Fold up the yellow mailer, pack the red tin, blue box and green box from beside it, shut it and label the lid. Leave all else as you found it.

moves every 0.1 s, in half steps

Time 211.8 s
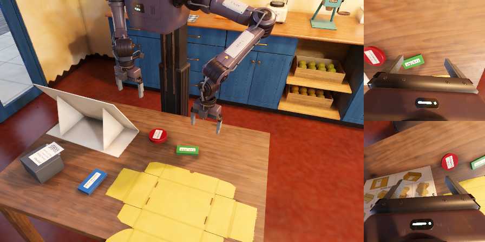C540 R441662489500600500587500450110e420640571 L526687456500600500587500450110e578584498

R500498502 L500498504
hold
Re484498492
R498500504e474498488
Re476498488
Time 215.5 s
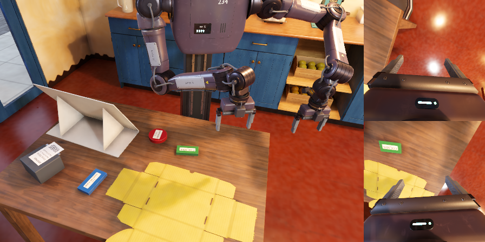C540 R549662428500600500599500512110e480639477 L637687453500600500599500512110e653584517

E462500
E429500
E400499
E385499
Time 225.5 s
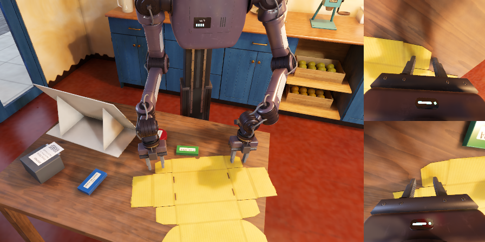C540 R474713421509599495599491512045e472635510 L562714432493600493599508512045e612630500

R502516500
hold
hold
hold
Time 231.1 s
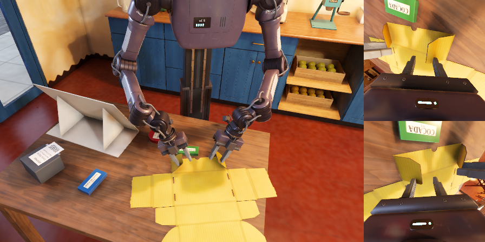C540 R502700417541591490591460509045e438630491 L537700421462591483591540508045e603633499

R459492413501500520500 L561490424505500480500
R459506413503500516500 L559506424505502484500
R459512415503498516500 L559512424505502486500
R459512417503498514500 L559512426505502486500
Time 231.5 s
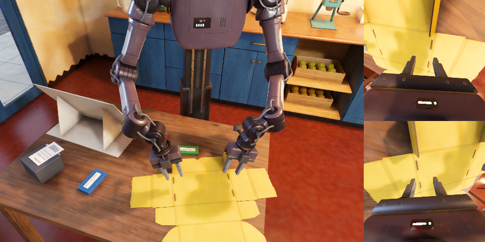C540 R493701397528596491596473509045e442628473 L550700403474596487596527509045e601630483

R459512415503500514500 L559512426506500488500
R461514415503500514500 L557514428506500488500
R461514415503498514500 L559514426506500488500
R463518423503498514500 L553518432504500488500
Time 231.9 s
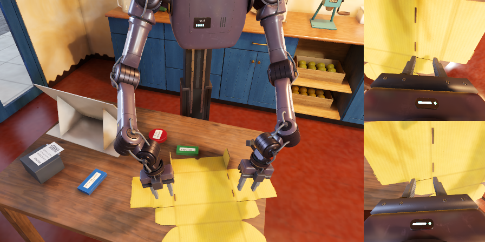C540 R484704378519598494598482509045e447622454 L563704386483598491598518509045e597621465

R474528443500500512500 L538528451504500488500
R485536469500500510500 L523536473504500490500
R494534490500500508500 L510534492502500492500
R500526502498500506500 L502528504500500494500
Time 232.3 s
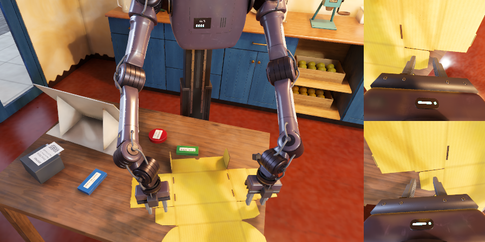C540 R479711369511599496599489509045e454616444 L568711377490599494599511509045e590613454

R502518506498500504500 L500518506
R502512506 L500510506500500498500
L500504506
hold
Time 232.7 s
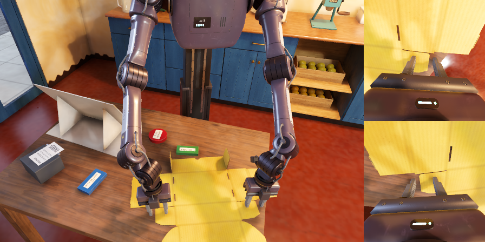C540 R479714369509599495599491509045e456615443 L568714378492600494599508509045e587611452

hold
R512504500 L488504498
R522504497 L478504493
R528504499500500498500 L470504491
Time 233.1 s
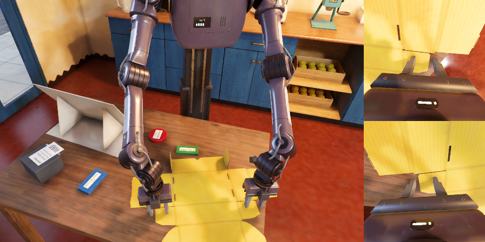C540 R481714369508600495599492509045e458615442 L567714377494600495599507510046e584609450

R526502501 L470500493e486502501
R520492501498500496500 L474490495494502506500e509518514
R518480501496500494500 L482478501492502506500
R522460505494498490500 L476460505490502508500
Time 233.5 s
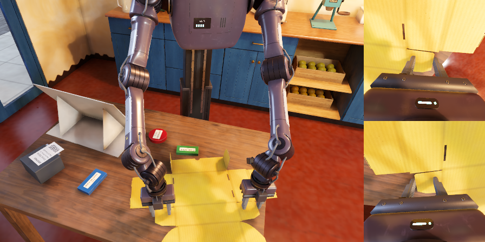C540 R482713368507600495599493508047e457616443 L565713375494600493599506510046e586612452

R528446509491500486500 L472446507490500512500
R534446511491500482500 L466446505489500516500
R530456509493500480500 L470456503491500518500
R502478506501500478500 L498476506497500522500
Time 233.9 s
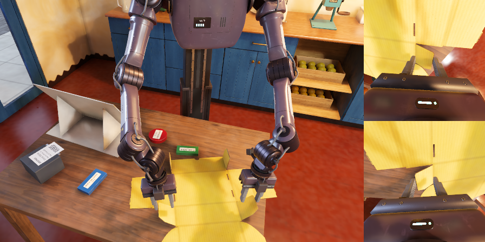C540 R486702369516598488599485509046e451619449 L561702376487598486599514509045e593617459

R470500501507498480500 L530498507501502522500
R462524495507498484500 L540526506505502518500
R472546497508498488500e526472459 L530546505507502514500
R484550503508498490500e542468454 L516548503506502512500e466464455
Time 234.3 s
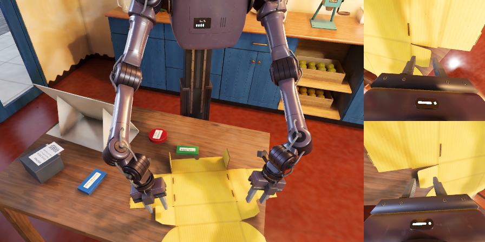C540 R479707368528596494596473509045e452615444 L567707376474596490596527508045e595614456

R504530508506500494500 L498530504502500508500e467474467
R520510511504500496500 L478512509502500504500e475486483
R522498509500500498500 L480498507e484494493
R520486507 L480486505498500500500e494506504
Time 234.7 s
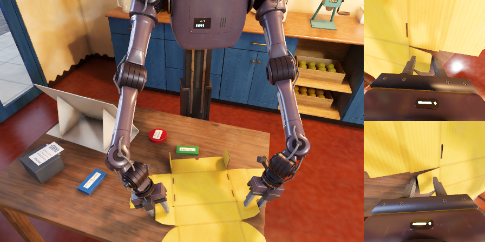C540 R482712368532595497594468509045e456613441 L565712376470595492595531509045e590612453

R516468507494502500500 L484468503494498500500e513522524
R520452507492504498500 L482452505492498500500e519530537
R530448511490504496500 L470446505490496502500e513528536
R540450508490504494500 L460450502488496504500
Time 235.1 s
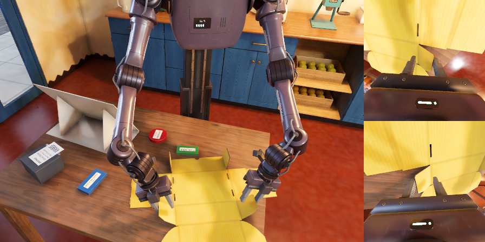C540 R487703369532594491594468508045e452620449 L560703376470594486595531509045e593619461

R552458508490504492500 L450460498486496507500
R560468508490504488500 L442470494486496509500
R564484510489504486500 L438484494486496511500
R562500508491504486500 L438498494488496512500
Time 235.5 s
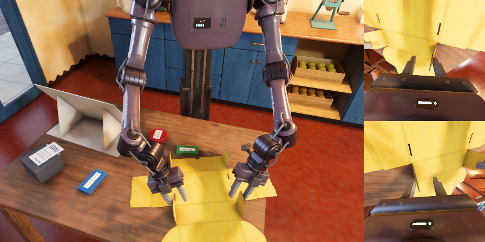C540 R499697370539590483592462508045e453625456 L548697375465590475592538508045e592624467

R560514504493502484500 L442512492493498514500
R554524502497502484500 L448524490495500514500
R542538502501500486500 L462540493497500514500
R530544503502500490500 L474544497498500512500
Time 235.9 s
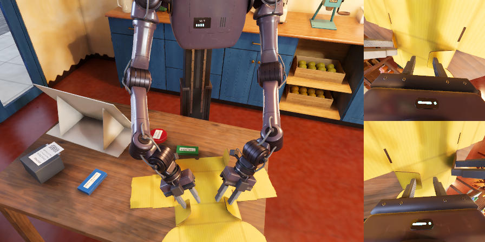C540 R511702370549585480587452508045e458626457 L536702373456585472588548507045e586623465

R516540503500500494500 L486538501
R506528504 L494528502
R502512504
R496498506500500502500 L504498510500498498500
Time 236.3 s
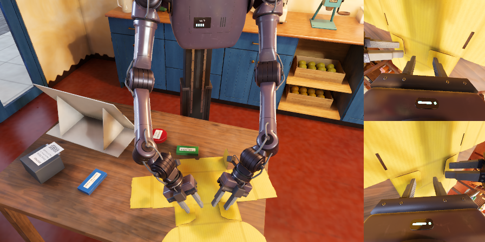C540 R513708370551584480586450508045e461625455 L534708372454584471586550507045e583621462

R481474517500500508500 L517476521502498494500
R465452527499502514500 L529452535504500488500
R452448544499500518500 L540446555503502482500
R440462560499498522500 L549462572503502478500
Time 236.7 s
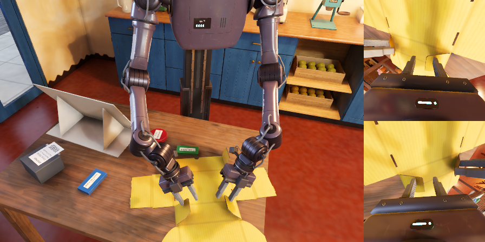C540 R506701375543588480590458508045e454629463 L540700379462588473590542508045e590627472

R424482555501498524500 L567484570505500478500
R411502537505498520500 L582500555509502482500
R405514522509498516500 L592512543511502486500
R403516516511498514500 L593516537512502488500
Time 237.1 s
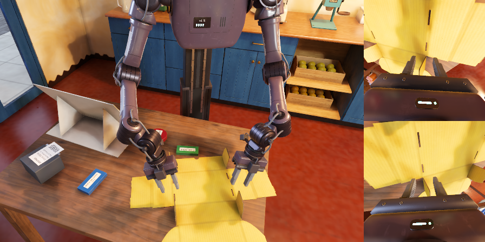C540 R488700385529594483596472509045e445629470 L556699391474594478596528509045e598630481

R403516516509498514500 L593516537512502488500
R403514520509498514500 L596514540512502488500
R403514522509498514500 L594514541512502490500
R403514520509498514500 L592514539512502490500e536486499
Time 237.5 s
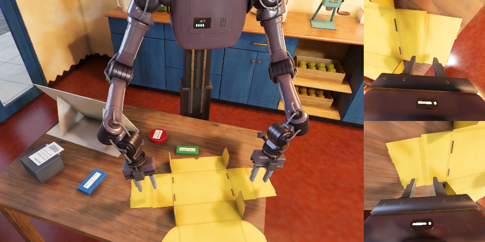C540 R466703388520597490598481508045e437625470 L577703399482597486598519509045e605629484

R423524515509498514500 L575522531512502490500
R450534510506498512500 L549534520510502490500
R476538505504498510500 L524538511506502492500
R494534502502500508500 L506534506504502494500
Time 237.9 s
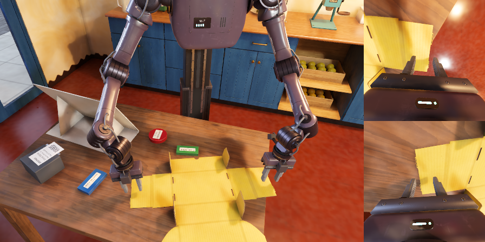C540 R454711391512599495599489509045e435623468 L589710403489599493599511509045e609627484

R502524504 L500524502502500496500
R502514502 L498516502
R502506502498500502500 L500508502500500498500
hold
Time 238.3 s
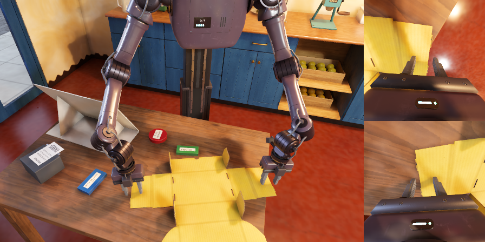C540 R454714391509599495599491509045e436623467 L589714404492599494599509509045e608627482

hold
hold
hold
hold
L498498502
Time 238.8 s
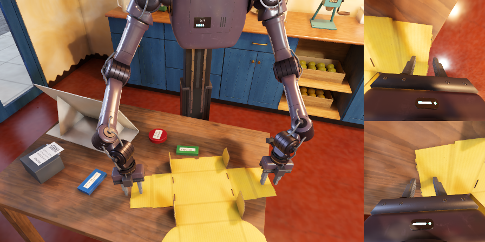C540 R454714391508600495599492509045e436623467 L589714403492599494599509509045e608627482

L498496504
hold
hold
R510504506500498498500 L486500505
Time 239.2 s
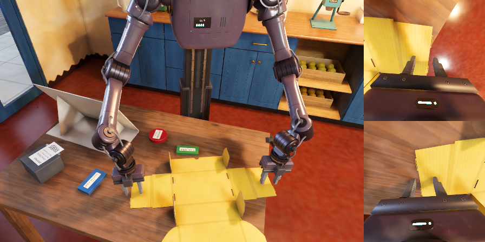C540 R454714391508600495599492509045e436623467 L588714404492600494599509509045e608627482

R518504509 L474500509500498500500
R526504509 L474498507
R526502509 L482496503
R522492509498500494500 L490488500496500500500
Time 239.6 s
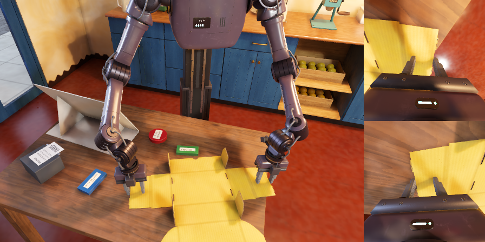C540 R456714391507600495599494509047e436624468 L584714404493600494599507510046e607628483

R522478507496500494500 L488476500494500502500
R522460505494500490500 L482460501490500506500
R526448505489500486500 L474450501486502511500
R532448507489500482500 L468448499487500515500
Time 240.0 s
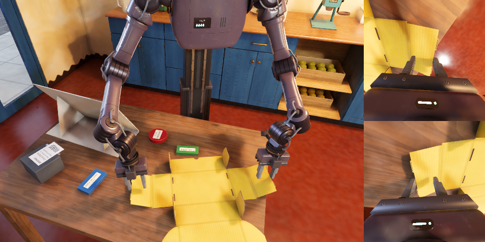C540 R458705392511599489599490509046e434624472 L583705404491599487599511510046e609628488

R530456507491500480500 L470456499489500516500
R502476504499500478500 L500476502495500520500
R470500499507498478500 L532502507503502522500
R462536495513498481500 L542538506509502520500
